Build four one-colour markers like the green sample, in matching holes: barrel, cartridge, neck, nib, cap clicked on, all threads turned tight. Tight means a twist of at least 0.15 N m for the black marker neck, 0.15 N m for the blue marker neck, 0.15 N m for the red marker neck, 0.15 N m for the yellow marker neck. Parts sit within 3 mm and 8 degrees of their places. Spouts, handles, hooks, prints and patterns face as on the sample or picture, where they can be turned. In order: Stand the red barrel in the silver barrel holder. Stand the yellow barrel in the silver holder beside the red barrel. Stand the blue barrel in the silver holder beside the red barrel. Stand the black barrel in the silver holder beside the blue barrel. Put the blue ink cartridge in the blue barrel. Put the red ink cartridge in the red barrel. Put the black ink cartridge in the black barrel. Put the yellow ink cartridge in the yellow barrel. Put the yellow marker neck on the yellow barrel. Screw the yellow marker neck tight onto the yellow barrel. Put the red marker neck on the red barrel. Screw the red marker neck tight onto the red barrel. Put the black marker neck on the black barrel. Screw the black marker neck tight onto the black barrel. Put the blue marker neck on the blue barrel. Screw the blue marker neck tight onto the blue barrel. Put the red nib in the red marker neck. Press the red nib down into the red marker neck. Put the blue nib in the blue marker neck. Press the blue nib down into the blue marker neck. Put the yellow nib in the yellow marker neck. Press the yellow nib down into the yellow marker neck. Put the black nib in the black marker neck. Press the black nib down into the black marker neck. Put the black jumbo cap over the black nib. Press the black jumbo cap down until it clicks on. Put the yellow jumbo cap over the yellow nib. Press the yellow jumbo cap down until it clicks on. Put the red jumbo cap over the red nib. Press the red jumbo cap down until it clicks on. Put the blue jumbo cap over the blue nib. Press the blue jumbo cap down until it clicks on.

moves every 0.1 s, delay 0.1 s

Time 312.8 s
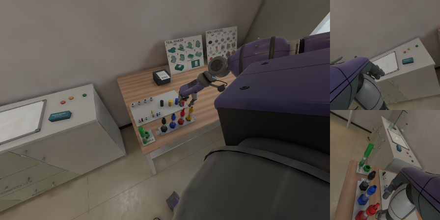C550 R528603345500600500400500502016t515525625i515568626m506544574r490540566e601519306 L384532255500600500570500429096t515512623i521394624m504394625r487393622e391532180 E455550

R501500499501517500500
R500500499501516500500
R500501499500510500500
hold
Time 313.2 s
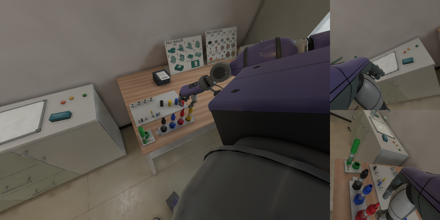C550 R528604345500600500405500530016t515525625i515568626m506544574r490540566e602515304 L383533256500600500570500429096t515512623i521394624m504394625r487393622e391532180 E455550

hold
R500499500t500505500i500496500
R500498500500498500500t500507500i500494500
R500499499500492500500i500494500
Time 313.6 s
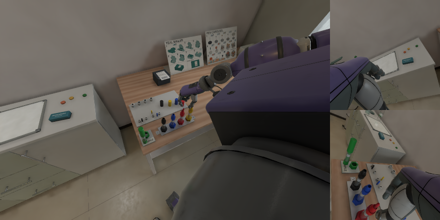C550 R528604345500600500405500533013t515528625i515567626m506543574r490540566e602514304 L383533256500600500570500429096t515512623i521394624m504394625r487393622e391532180 E455550

R500500498499485500500t499506500i500494500
R499500498499481500500t499506500i500494500
R499500498500481500500t500506500i501494500
R500500497500480500500t500506500i501493500
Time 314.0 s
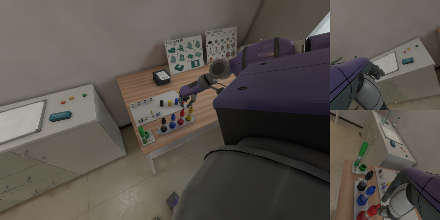C550 R528603344500600500401500510001t515535625i516559626m506543574r490540566e602518304 L383533256500600500570500429096t515512623i521394624m504394625r487393622e391532180 E455550

R501500497500481500500t500506500i501493500
R500500498500481500500t500503499i500496499
R500500498500481500500t501508497i501492497m500500499r500500499
R500500498500481500500t501511496i502490496m500500497r500500497
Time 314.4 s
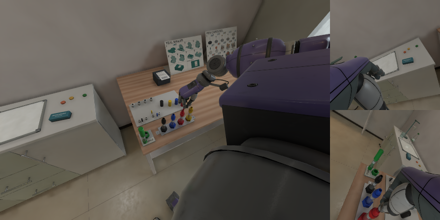C550 R528603343500600500401500485000t515540625i516553626m506543574r490540566e601522307 L383533256500600500570500429096t515512623i521394624m504394625r487393622e391532180 E455550

R500500498500481500500t500505499i500498499
R500500498500481500500t500504499i500501500r500501498
R500500498500482500500t500504499m500500501r500500501
R500500499500489500500t500504499i500502501
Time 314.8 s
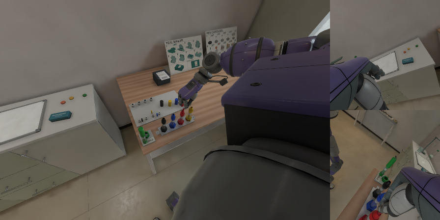C550 R528603342499600500412500453000t514539625i517550625m506544571r490541563e598525311 L383533256500600500570500429096t515512623i521394624m504394625r487393622e391532180 E455550

R500500500m500500502r500500502
Ri500501500
Rt501507498i501496498m500500499r500500499
Rt501507498m500500498r500500498
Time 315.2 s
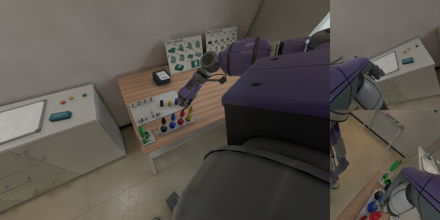C550 R528603342499600500415500448000t514540625i517551626m506543573r490541565e597526313 L383533256500600500570500429096t515512623i521394624m504394625r487393622e391532180 E455550

Rt501503499i500501500
Rt500502499m500500501r500500501
Ri499502500
Rm500500502r500500502
Rt501504499i500502500
Ri500501500
R500505500
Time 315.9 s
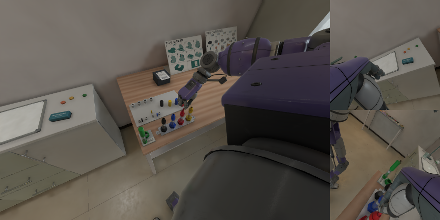C550 R528603342499600500414500448000t514539625i517550625m506543573r490540565e597526313 L383533256500600500570500429096t515512623i521394624m504394625r487393622e391532180 E455550

R500513500500500499500
R500516500i500502500
R500513501
R499508502
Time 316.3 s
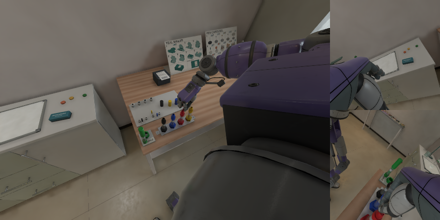C550 R528608342500600500414500448000t514539625i517550625m506543573r490540565e595527314 L383533256500600500570500429096t515512623i521394624m504394625r487393622e391532180 E455550

R498503504
R497500505t500503499
R496500505
R497500505
